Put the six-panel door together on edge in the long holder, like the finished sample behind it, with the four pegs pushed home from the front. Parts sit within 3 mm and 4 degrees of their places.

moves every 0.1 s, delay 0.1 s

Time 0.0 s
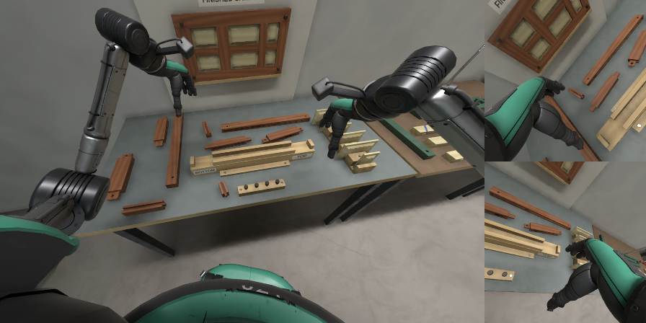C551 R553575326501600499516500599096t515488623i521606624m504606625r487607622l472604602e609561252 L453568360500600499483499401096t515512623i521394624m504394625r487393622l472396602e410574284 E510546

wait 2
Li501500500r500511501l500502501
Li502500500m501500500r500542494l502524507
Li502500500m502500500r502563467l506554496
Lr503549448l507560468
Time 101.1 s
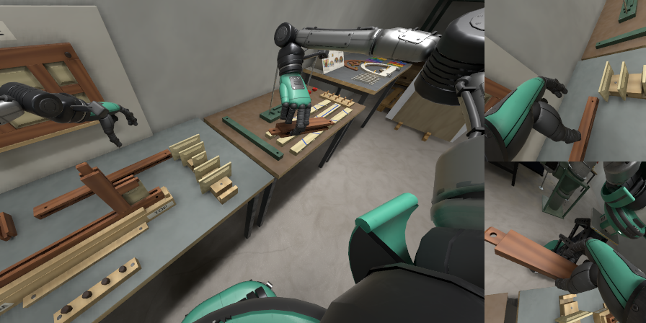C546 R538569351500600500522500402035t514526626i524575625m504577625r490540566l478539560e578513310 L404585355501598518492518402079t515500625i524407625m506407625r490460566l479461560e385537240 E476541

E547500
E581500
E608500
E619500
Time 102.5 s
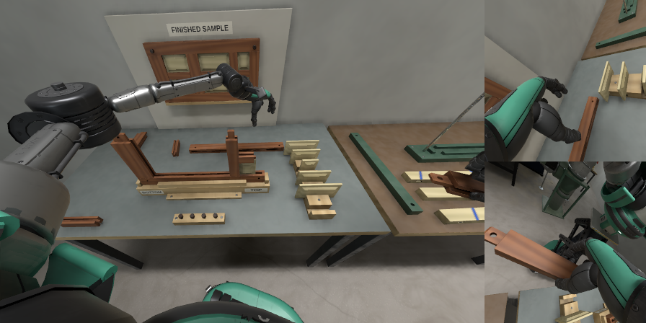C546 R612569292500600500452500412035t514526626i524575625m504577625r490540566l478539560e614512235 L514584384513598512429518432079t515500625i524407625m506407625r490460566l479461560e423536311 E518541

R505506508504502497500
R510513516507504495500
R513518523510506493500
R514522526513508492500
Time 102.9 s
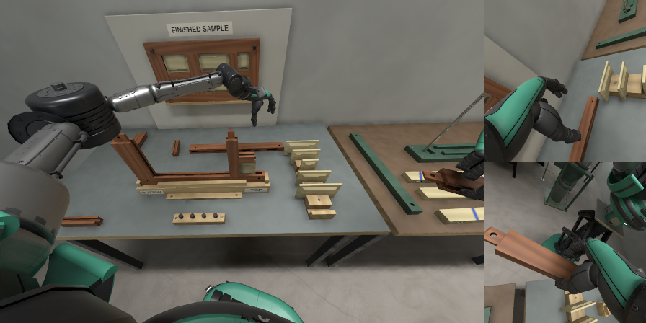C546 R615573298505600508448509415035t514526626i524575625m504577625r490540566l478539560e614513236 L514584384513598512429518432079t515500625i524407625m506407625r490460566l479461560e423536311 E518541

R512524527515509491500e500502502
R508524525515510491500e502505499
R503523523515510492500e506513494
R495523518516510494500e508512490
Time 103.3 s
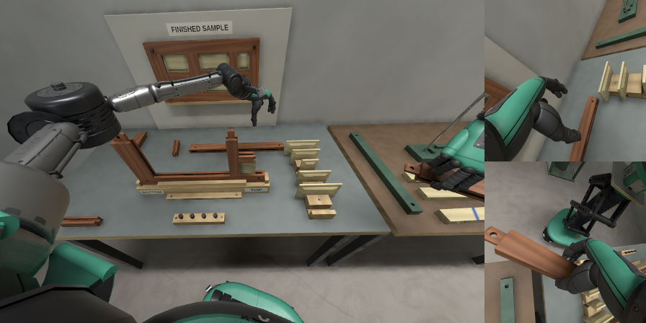C546 R620583310520594526440533427035t514526626i524575625m504577625r490540566l478539560e614515238 L514584384513598512429518432079t515500625i524407625m506407625r490460566l479461560e423536311 E518541

R486521513516510495500
R472518504515511497500
R459513496515510500500
R450508488514509502500
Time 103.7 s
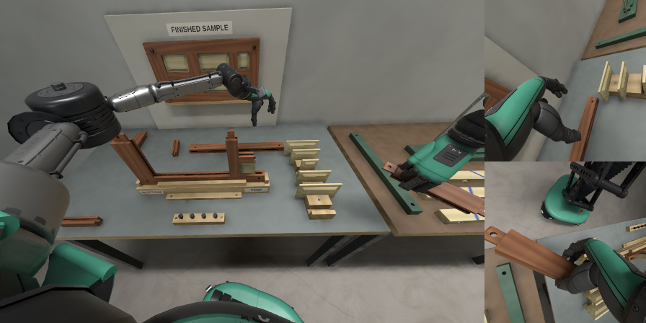C546 R612592314531585542432551447035t514526626i524575625m504577625r490540566l478539560e618520232 L514584384513598512429517432079t515500625i524407625m506407625r490460566l479461560e423536311 E518541

R446502485512507504500e507503475
R445497490513506506500e504500482
R446494497515506506500
R450491504517505505500
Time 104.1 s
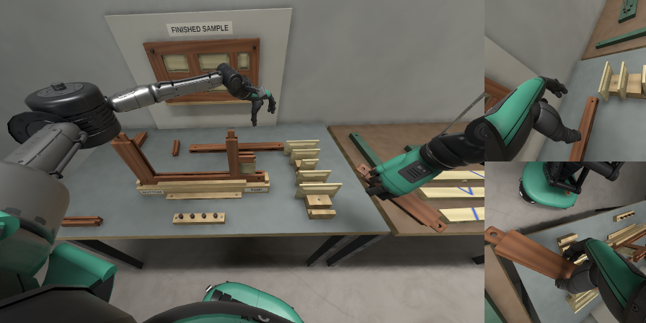C546 R589592311532577555424556466035t514526626i524575625m504577625r490540566l478539560e621521222 L514584384513598512429518432079t515500625i524407625m506407625r490460566l479461560e423536311 E518541

R455488510518504504500
R461485516518504504500
R466483521519503504500e497493510
R469482524519502504500
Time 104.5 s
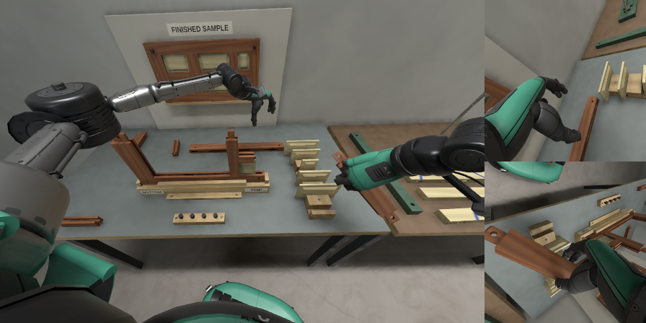C546 R573587316532564570420557484035t514526626i524575625m504577625r490540566l478539560e621521222 L514584384513598512429518432079t515500625i524407625m506407625r490460566l479461560e423536311 E518541

R470482526519501505500
R469484524519501506500
R468487522518500507500
R467489519517498509500
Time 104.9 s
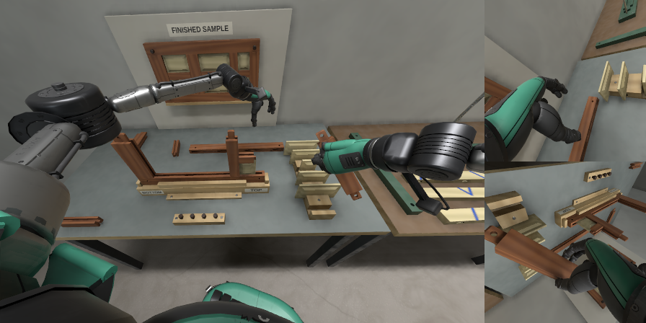C546 R557579328530543585415552504035t514526626i524575625m504577625r490540566l478539560e619520229 L514585384513598512429518432079t515500625i524407625m506407625r490460566l479461560e423536311 E518541

R466490517517498511500
R466492514516497512500
R466494513515496513500
R467496511514495513500
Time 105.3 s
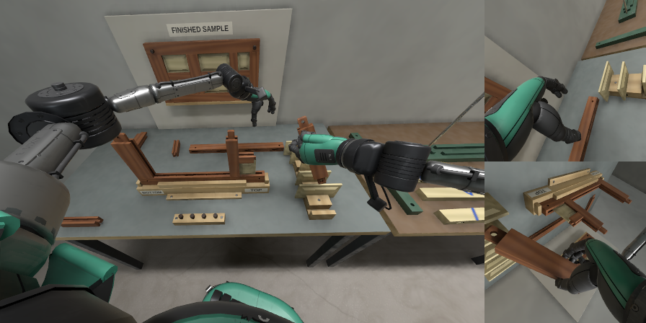C546 R544575335522528593408538510035t514526626i524575625m504577625r490540566l478539560e618530236 L514585384513598512429518432079t515500625i524407625m506407625r490460566l479461560e423536311 E518541

R468498509513494514500
R468499508513494514500
R468500507512494514500
R471501506511494513500
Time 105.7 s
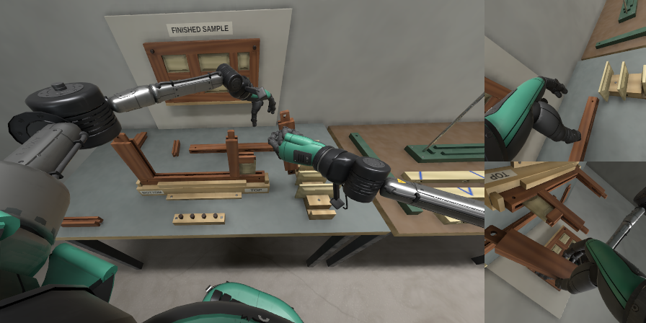C546 R527573339509511599401513507035t514526626i524575625m504577625r490540566l478539560e614548240 L514585384513598512429518432079t515500625i524407625m506407625r490460566l479461560e423536311 E518541

R475503505510495512500
R483508503507497508500
R492512501504498504500
R497508500
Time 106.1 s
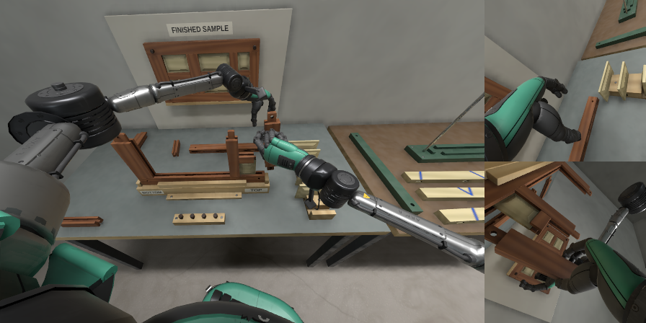C546 R518575341501501600400498501035t514526626i524575625m504577625r490540566l478539560e607568239 L514585384513598512429518432079t515500625i524407625m506407625r490460566l479461560e423536311 E518541

hold
hold
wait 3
R499498500
hold
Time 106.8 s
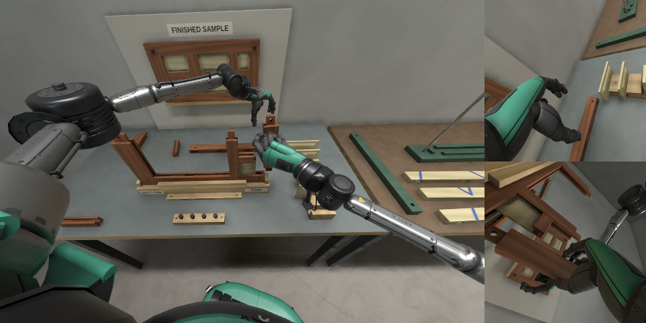C546 R517577341501500600400498501035t514526626i524575625m504577625r490540566l478539560e605572238 L514585384513598512429518432079t515500625i524407625m506407625r490460566l479461560e423536311 E518541

hold
hold
R498501500500500502500
R496503501501501504500
R495504501501501504500e490516497
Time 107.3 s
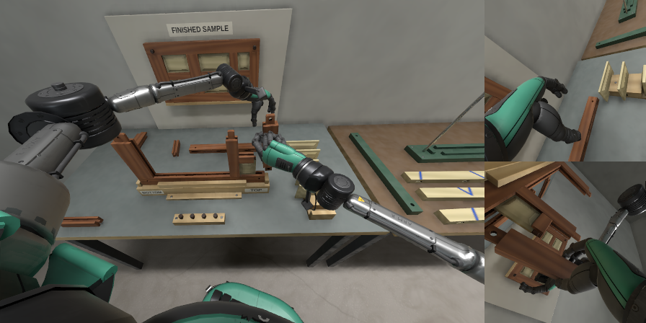C546 R517577341501500600400497501035t514526626i524575625m504577625r490540566l478539560e604573238 L514585384513598512429518432079t515500625i524407625m506407625r490460566l479461560e423536311 E518541

R495505501501501504500e491514498
R496503500e494509499
R498501500e497504499
R499499500
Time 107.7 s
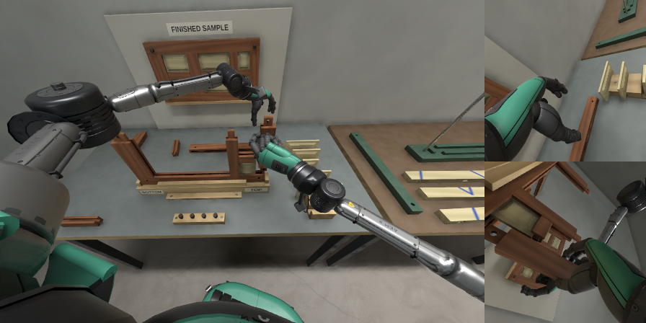C546 R515579341502499600400491502035t514526626i524575625m504577625r490540566l478539560e601578237 L514584384513598512429518432079t515500625i524407625m506407625r490460566l479461560e423536311 E518541

R498499500
R496500499
R495500500
R494501500
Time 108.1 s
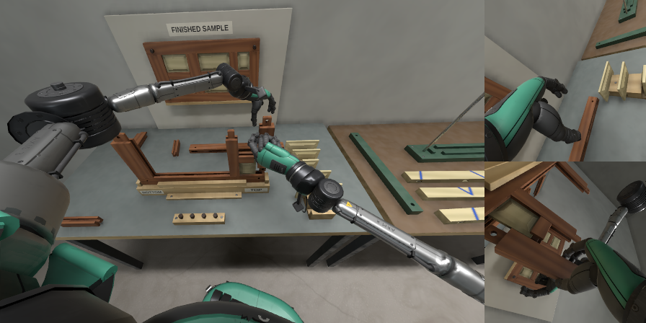C546 R514579341502498600400491502035t514526626i524575625m504577625r490540566l478539560e600579237 L514584384513598512429518432079t515500625i524407625m506407625r490460566l479461560e423536311 E518541

R494501499
R495501499
R497503499
R499507499
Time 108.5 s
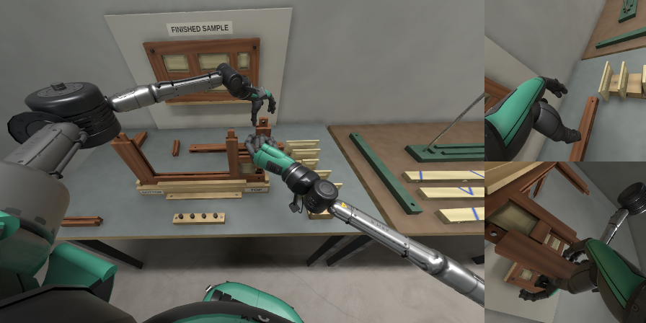C546 R511579341502498600400491502035t514526626i524575625m504577625r490540566l478539560e598580238 L514584384513598512429518432079t515500625i524407625m506407625r490460566l479461560e423536311 E518541

R499510500
R500511500
R500510500
R500506500
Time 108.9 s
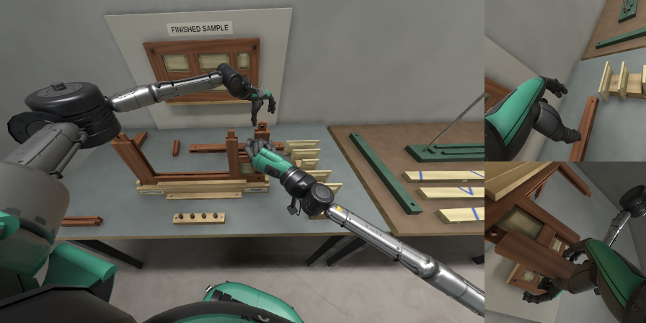C546 R511583341502499600400491502035t514526626i524575625m504577625r490540566l478539560e596583236 L514584384513598512429518432079t515500625i524407625m506407625r490460566l479461560e423536311 E518541

hold
hold
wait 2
R500504499
R500508499
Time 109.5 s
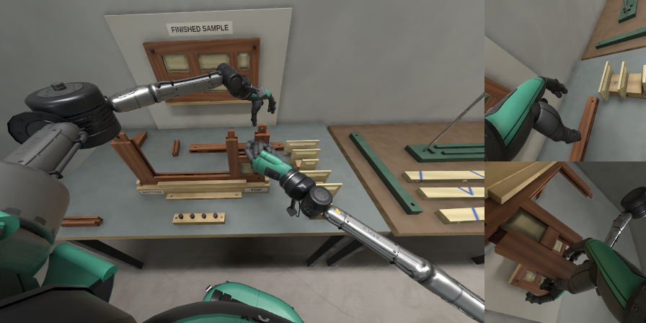C546 R511585341502499600400491502035t514526626i524575625m504577625r490540566l478539560e595584235 L514584384513598512429518432079t515500625i524407625m506407625r490460566l479461560e423536311 E518541

R500510500
R500509500
R500505500
hold
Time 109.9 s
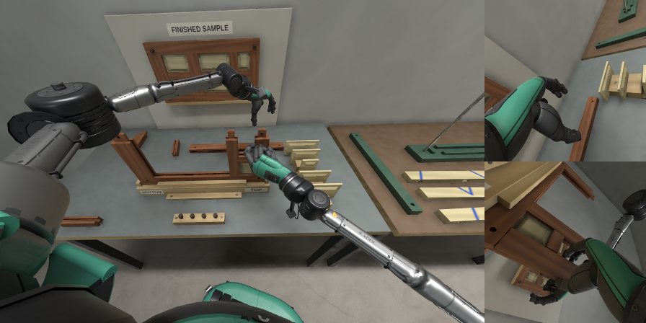C546 R511589341502498600400491502035t514526626i524575625m504577625r490540566l478539560e593588233 L514584384513598512429518432079t515500625i524407625m506407625r490460566l479461560e423536311 E518541

hold
Rt501518496i499492499m500491498
Rt500506499i500497500m500497500
Rt500499500i500501500m500501500
Rt500499500i500501500m500501500
Rt500499500i500502500m500502500
R500500500t501498500i500502500m500502500
Rt501494499i500505500m500506500
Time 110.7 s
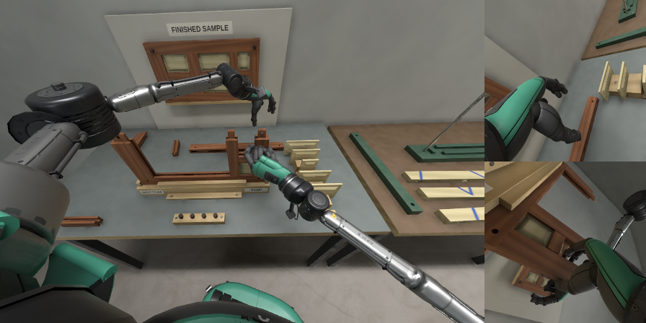C546 R511589341502499600400491502040t513524626i524577626m503579626r490540566l478539560e592588233 L514584384513598512429518432079t515500625i524407625m506407625r490460566l479461560e423536311 E518541

Rt501487498i500510500m502511500
Rt501485498i500512500m502513500
Rt501490499i500507500m502507500
Ri500501500m501501500
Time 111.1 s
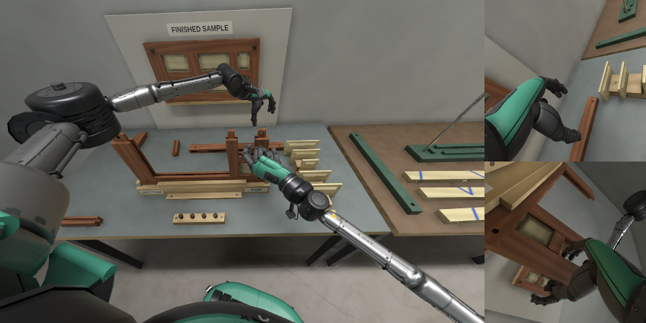C546 R511589341502499600400492502066t515510625i524589626m505592626r490540566l478539560e592588233 L514584384513598512429518432079t515500625i524407625m506407625r490460566l479461560e423536311 E518541

Rt500499500i500498500m501497500
Rt500501500i500496500m501496500
Ri500496500m500496500
Rm500496500
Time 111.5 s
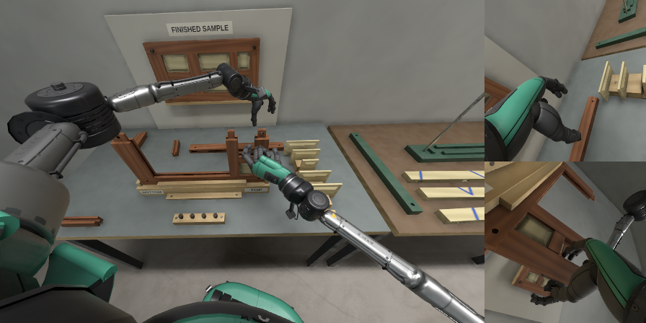C546 R511589341502499600400492502065t515508625i524587626m506589626r490540566l478539560e592588233 L514584384513598512429518432079t515500625i524407625m506407625r490460566l479461560e423536311 E518541

Rm500496500
hold
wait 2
R499499500
hold
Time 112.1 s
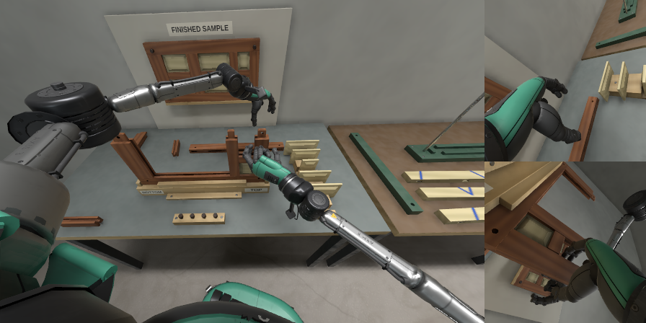C546 R511589341502498600400492502061t515509625i524585626m506585626r490540566l478539560e592588233 L514584384513598512429518432079t515500625i524407625m506407625r490460566l479461560e423536311 E518541

R498499500
R498500500
R498500500
hold
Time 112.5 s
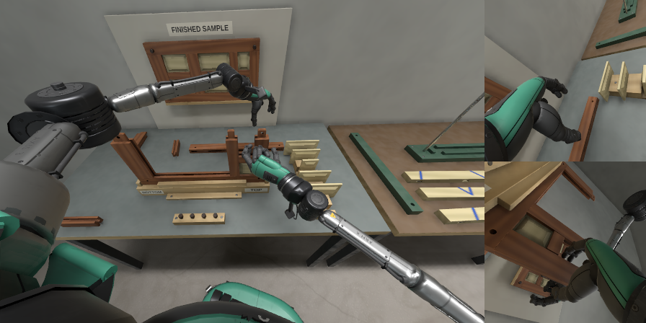C546 R510589341502498600400491502061t515509625i524585626m506585626r490540566l478539560e592588233 L514584384513598512429518432079t515500625i524407625m506407625r490460566l479461560e423536311 E518541

hold
hold
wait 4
R500500493t500504500i500495500m500494500 L493500499500499500500
R500500484t500510500i500490500m500489500 L485500499500498500500
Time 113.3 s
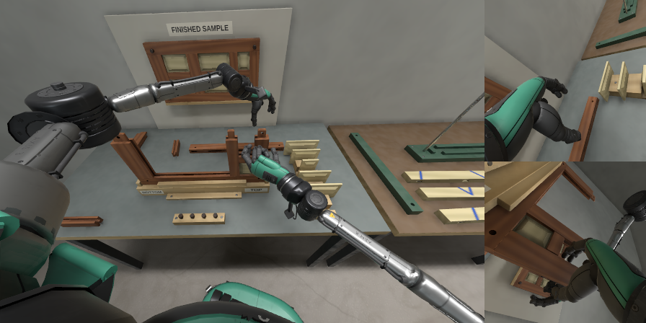C546 R510589341502498600400491502061t515509625i524585626m506585626r490540566l478539560e592588233 L514584384513598512429518432079t515500625i524407625m506407625r490460566l479461560e423536311 E518541

R500500473500501500500t500511500i500489500m500488500 L471499499500496500500
R500499465499501501500t500511500i500489500 L459499497500495500500
R505494464496504504500t500508500i500494500m500494500 L450499497500494500500
R510490468492507507500t500503500i500496500e517489484 L447500497500493500500e464497480
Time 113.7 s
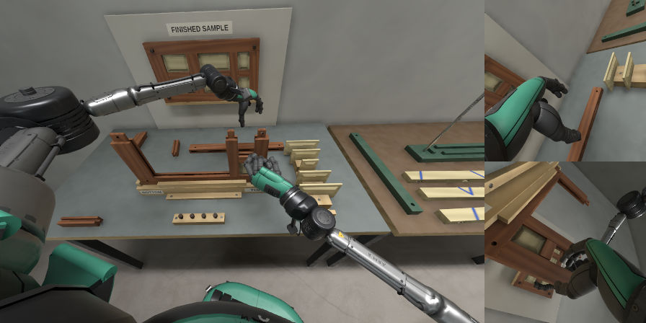C546 R511589329503500600401490503035t515522625i524571626m506572626r490540566l478539560e595588226 L500584383512598513433518428079t515500625i524407625m506407625r490460566l479461560e414536307 E518541

R514490480490509509500t500501499i500497499m500498499e514489491 L447500497500492500500e465496478
R515491491489510511500t500502500i500499500m500499500e508493497 L447500498499493500500e468497477
R516494499488511511500 L446500498499493500500
R516497504488511511500t500501500 L445500498500493500500
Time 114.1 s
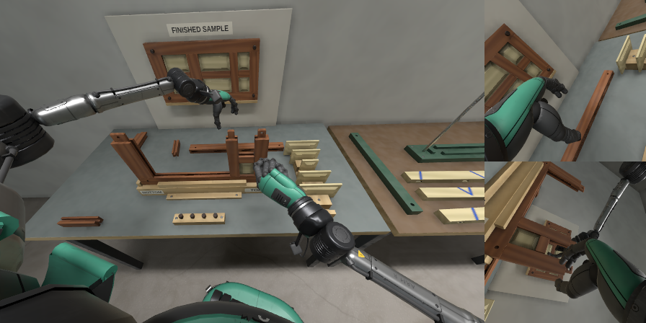C546 R517586321516517597404478519029t515525624i524568626m506569625r490540566l478539560e601585222 L476584382511598514442518421079t515500625i524407625m506407625r490460566l479461560e399535298 E518541

R516499507488510511500 L446500497500493500500
R516501509489510511500 L446499497499493500500
R516503511489511511500 L446500497499492501500
R516505513488511511500 L447500497500493501500
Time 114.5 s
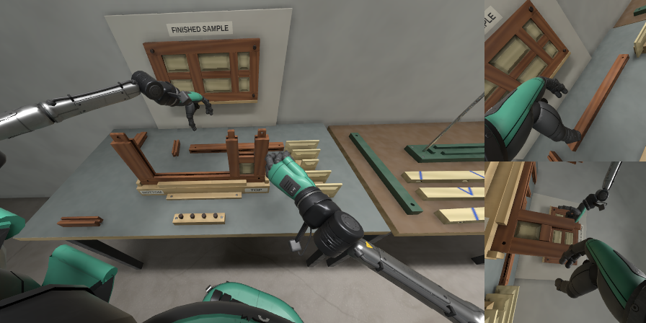C546 R524586324525535590412469536029t515525624i524569626m506569626r490540566l478539560e602584223 L456584381510598515450518415079t515500625i524407625m506407625r490460566l479461560e387535286 E518541

R516505515488511511500 L447500498500493500500
R517506516488511511500 L446500498500493500500
R517507517488510511500 L446500497500493500500
R517507517488510511500 L446499497500492500500
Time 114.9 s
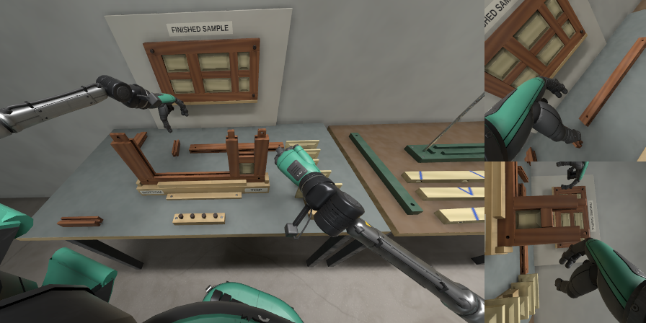C546 R532590331532557576427464558029t515525624i524569626m506569626r490540566l478539560e599585227 L429584380507598516460518410079t515500625i524407625m506407625r490460566l479461560e380535275 E518541

R518507517488511511500 L446499497499492500500
R518507517488511511500 L446500497499493500500
R518507517489510511500 L446500498500493500500
R518507517489510511500e497496514 L446500498500493500500
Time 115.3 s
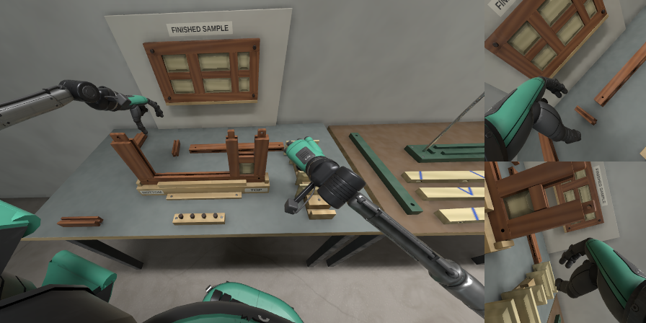C546 R540594338532575558444465575029t515525624i524569626m506569626r490540566l478539560e597584233 L405584378506598517471517406079t515500625i524407625m506407625r490460566l479461560e376534267 E518541

R518507518488510511500e496495516 L446500497500492501500
R518508518488510511500e494496516 L446500497500492501500
R518508517488511510500 L446500498500493500500
R517508517488511510500 L447500498500493500500
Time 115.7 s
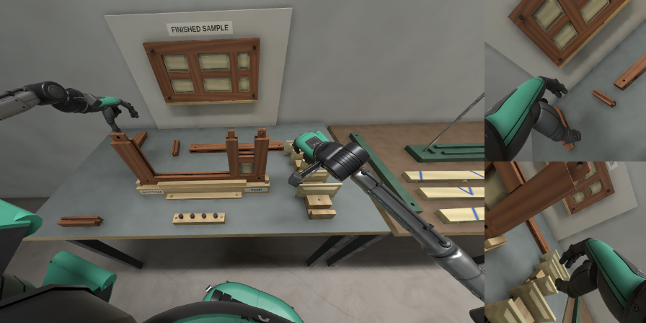C546 R548598345526588539462472588029t515525624i524569626m506569626r490540566l478539560e595583239 L382584377503598517481517403079t515500625i524407625m506407625r490460566l479461560e375533262 E518541

R517507518489510511500 L450500497500493500500
R518508518489510511500 L455500497500494500500
R519508518488511511500 L467500498500495501500
R519509517488510511500 L480500499500497501500
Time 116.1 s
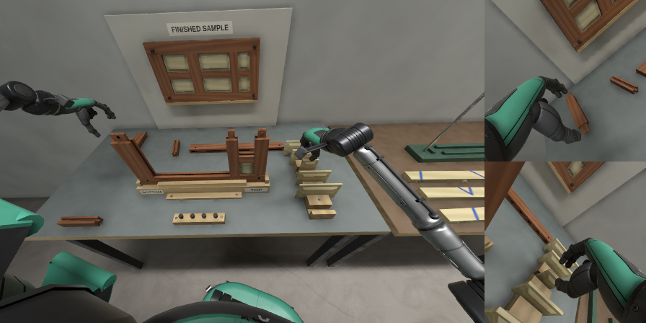C546 R555603352515597519481484597029t515525624i524569626m506569626r490540566l478539560e591581246 L361584376502598517491518402079t515500625i524407625m506407625r490460566l479461560e375533263 E518541

R518508516489509510500 L491500500
R516507515491509509500
R511505511494507506500
R506503506496504504500
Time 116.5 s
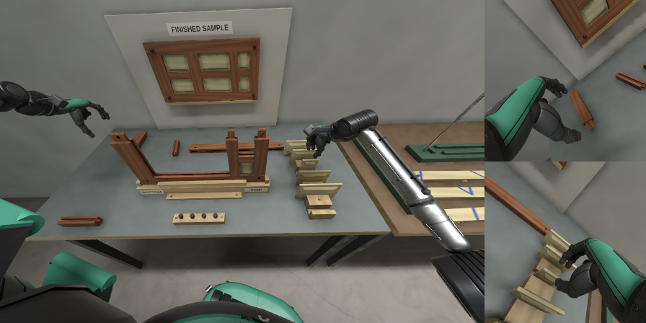C546 R562606358502600502496498600029t515525624i524569626m506569626r490540566l478539560e587577254 L357584376501598517492517402079t515500625i524407625m506407625r490460566l479461560e375533263 E518541

hold
R501500500
hold
hold
hold
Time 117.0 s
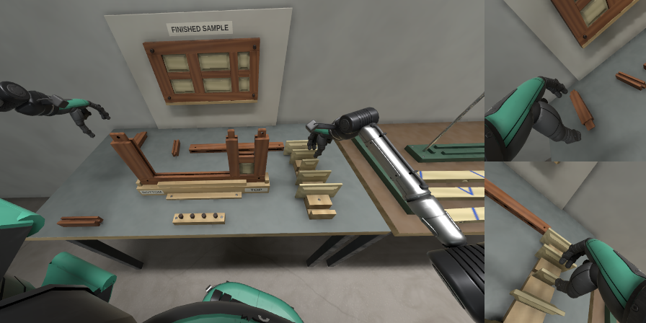C546 R563607359500600500498500600029t515525624i524569626m506569626r490540566l478539560e586576255 L357584376501598517492517402079t515500625i524407625m506407625r490460566l479461560e375533263 E518541

L500499500
hold
L501498500
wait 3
R501507500 L500500500
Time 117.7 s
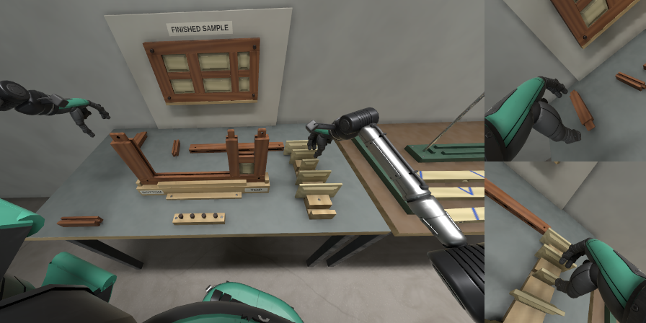C546 R563607359500600500498500600029t515525624i524569626m506569626r490540566l478539560e586576255 L358584376501598517492517402079t515500625i524407625m506407625r490460566l479461560e375533263 E518541

R501514500
R500520500500500499500
R500521501
R500520500
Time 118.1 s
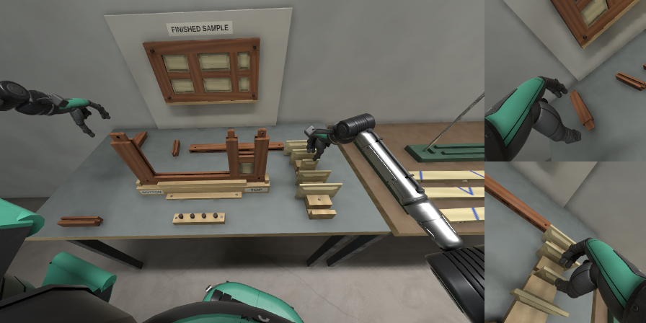C546 R563612359500600500498500600029t515525624i524569626m506569626r490540566l478539560e585578255 L358584376501598517492517402079t515500625i524407625m506407625r490460566l479461560e375533263 E518541

R501517499
R501510500
hold
hold
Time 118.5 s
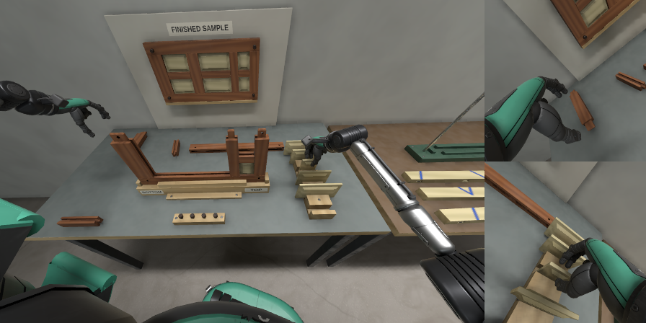C546 R563619359501600499498501600029t515525624i524569626m506569626r490540566l478539560e584580253 L358584376501598517492517402079t515500625i524407625m506407625r490460566l479461560e375533263 E518541

hold
Rt501511500i498495500m497494501
Rt502520496i498489497m498489496
Rt503521495i498489497m499489496
Rt503521493i499489496m501489495
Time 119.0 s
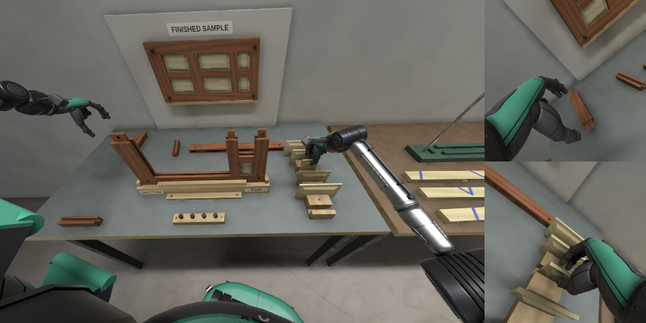C546 R563619359501600500498500600013t516535624i522563625m504563625r490540566l478539560e584580254 L358584376501598517492517402079t515500625i524407625m506407625r490460566l479461560e375533263 E518541

Rt503520492i499489495m501490494
Rt503522490i499489496
Rt503523488m500490495
hold
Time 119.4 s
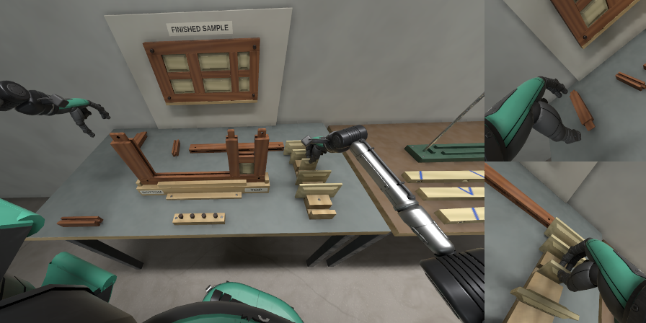C546 R563619359501600500498500600003t517542623i522559623m505559623r490540566l478539560e584580254 L358584376501598517492517402079t515500625i524407625m506407625r490460566l479461560e375533263 E518541

hold
R500493500t503522489
R500485500
R499473499
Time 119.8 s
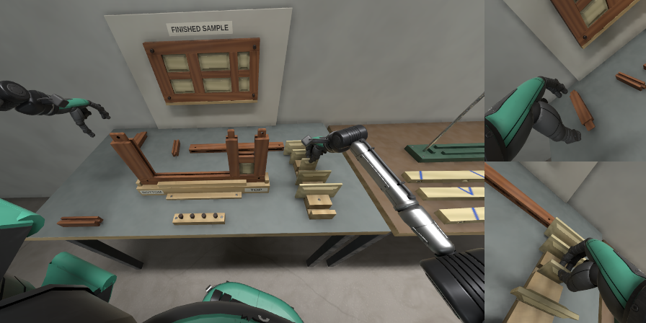C546 R563619359501600500498500600002t517543622i522560624m504560623r490540566l478539560e584580254 L358584376501598517492517402079t515500625i524407625m506407625r490460566l479461560e375533263 E518541

R496464498
R491457497
R486453496
R481451494
